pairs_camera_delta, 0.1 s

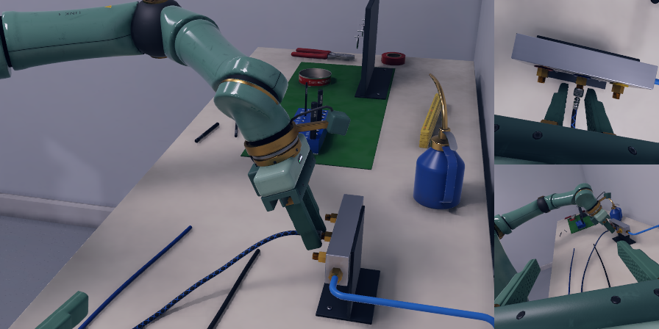R -190 98 562, 36 -34 87, 92 25 -29, 110. L 88 90 924, 40 85 34, -25 45 -85, 25. Camera 568, -1 -90 -43

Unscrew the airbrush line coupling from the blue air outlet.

R: position x=+0 y=+0 z=+0 | L: position x=-1 y=+1 z=-2 rotation rx=+15.8 ry=+1.4 rz=-3.3
